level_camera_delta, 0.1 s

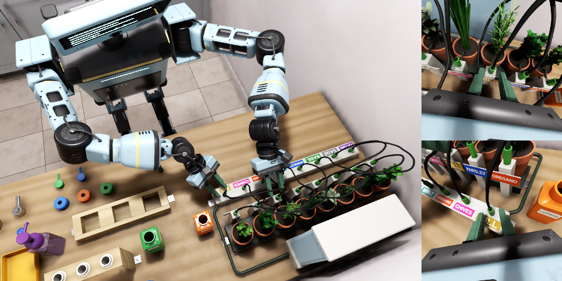R 50 903 294, 61 67 -41, -56 0 -83, 30. L 228 842 275, 26 67 -70, -94 0 -34, 30. Base. Camera 1833, 2 88 48, 100 -2 0

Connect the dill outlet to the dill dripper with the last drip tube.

R467472522 L484479543500500500500 B500500500
